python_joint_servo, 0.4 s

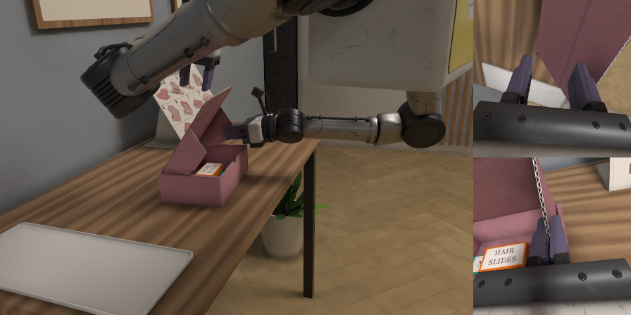R joints 0 27 -28 109 -22 -18 48, 508 -165 898, 93 35 -13, 35 -94 -3, 2. L joints 64 6 -65 98 52 -113 8, 498 -38 1058, 20 5 -98, -90 -38 -20, 46. Torso joints 406. Base. Camera -195 646 1207, 61 -72 -34, -78 -63 -5
right.servo_j([-0.002, 0.479, -0.496, 1.899, -0.391, -0.307, 0.843])
right.gripper.move(0.002)
left.servo_j([1.120, 0.113, -1.137, 1.702, 0.916, -1.980, 0.138])
left.gripper.move(0.046)
torso.move(0.406)
base.move(0.000, 0.000, 0.000)

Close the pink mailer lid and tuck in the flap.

right.servo_j([-0.001, 0.480, -0.497, 1.898, -0.387, -0.310, 0.845])
right.gripper.move(0.000)
left.servo_j([1.183, 0.070, -1.261, 1.614, 0.966, -1.892, 0.176])
